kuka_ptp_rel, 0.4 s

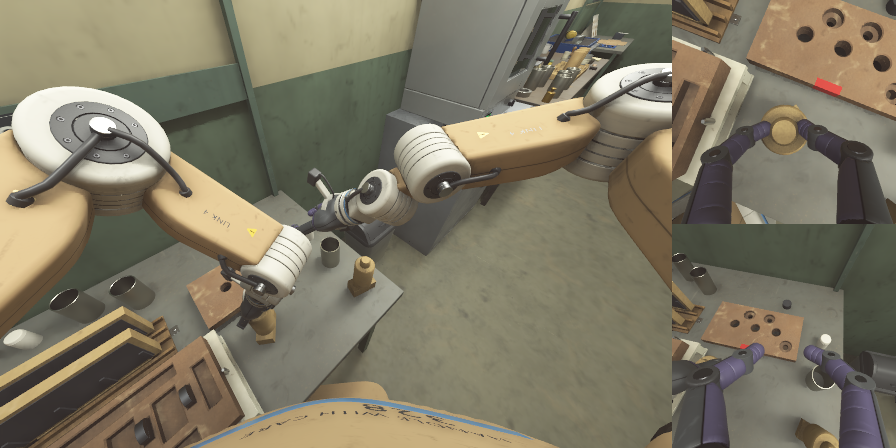R joints 102 16 -106 111 -37 -27 -143, 449 36 324, 49 57 -66, 76 -65 0, 41, tips 0 -29 146, 0 29 147. L joints 103 -13 -131 107 -70 -1 -2, 329 172 157, 19 38 -91, 89 -46 0, 24, tips 0 21 146, 0 -20 146. Torso joints 580. Base. Camera 97 -7 689, 67 -5 -74, -8 -100 0

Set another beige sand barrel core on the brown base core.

R: PTP_REL {A1 0.01, A2 0.00, A3 0.00, A4 0.11, A5 -0.03, A6 -0.10, A7 0.07}
R: GRIP(40.6)
L: PTP_REL {A1 5.80, A2 2.50, A3 5.12, A4 4.39, A5 -2.64, A6 5.46, A7 2.91}
L: GRIP(8.8)
L: SET_thumb({thumb_x 0.0, thumb_y -4.2, thumb_z -1.7})
L: SET_index({index_x 0.0, index_y 5.3, index_z -2.8})
